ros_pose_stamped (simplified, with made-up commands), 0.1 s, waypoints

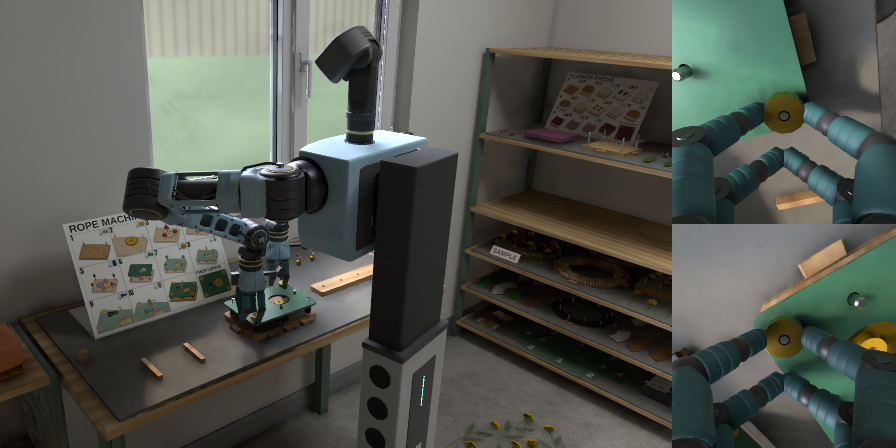R 360 -72 75, -1 0 -100, -76 65 1, 21, tips 18 -18 129, 19 19 130, -19 5 126, -19 -5 125. L 281 120 74, 1 3 -100, -87 49 0, 22, tips 19 19 130, 19 -19 131, -19 -5 126, -19 5 126. Base. Camera -686 1075 820, 56 -76 -34, -79 -61 4
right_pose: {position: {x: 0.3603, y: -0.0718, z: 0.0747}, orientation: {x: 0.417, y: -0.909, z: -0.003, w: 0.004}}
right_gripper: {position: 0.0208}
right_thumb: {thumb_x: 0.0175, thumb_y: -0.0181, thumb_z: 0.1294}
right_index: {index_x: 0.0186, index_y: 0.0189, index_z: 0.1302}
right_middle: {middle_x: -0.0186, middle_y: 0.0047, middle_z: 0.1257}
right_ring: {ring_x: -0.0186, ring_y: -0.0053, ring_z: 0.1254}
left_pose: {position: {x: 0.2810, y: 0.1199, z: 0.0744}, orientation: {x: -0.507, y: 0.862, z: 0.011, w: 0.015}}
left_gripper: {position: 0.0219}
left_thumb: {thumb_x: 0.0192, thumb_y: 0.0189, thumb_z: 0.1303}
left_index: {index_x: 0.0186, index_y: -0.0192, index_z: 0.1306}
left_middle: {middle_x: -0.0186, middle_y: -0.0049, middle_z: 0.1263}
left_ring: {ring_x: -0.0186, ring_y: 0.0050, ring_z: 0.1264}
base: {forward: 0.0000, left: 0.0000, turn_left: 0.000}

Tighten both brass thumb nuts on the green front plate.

right_pose: {position: {x: 0.3601, y: -0.0715, z: 0.0752}, orientation: {x: 0.411, y: -0.912, z: -0.002, w: 0.001}}
right_gripper: {position: 0.0069}
right_thumb: {thumb_x: 0.0183, thumb_y: 0.0058, thumb_z: 0.1184}
right_index: {index_x: 0.0166, index_y: -0.0192, index_z: 0.1062}
right_middle: {middle_x: -0.0186, middle_y: -0.0173, middle_z: 0.1111}
right_ring: {ring_x: -0.0186, ring_y: 0.0159, ring_z: 0.1103}
left_pose: {position: {x: 0.2801, y: 0.1196, z: 0.0746}, orientation: {x: -0.502, y: 0.865, z: 0.012, w: 0.015}}
left_gripper: {position: 0.0068}
left_thumb: {thumb_x: 0.0185, thumb_y: -0.0072, thumb_z: 0.1172}
left_index: {index_x: 0.0196, index_y: 0.0208, index_z: 0.1055}
left_middle: {middle_x: -0.0186, middle_y: 0.0190, middle_z: 0.1103}
left_ring: {ring_x: -0.0186, ring_y: -0.0190, ring_z: 0.1102}
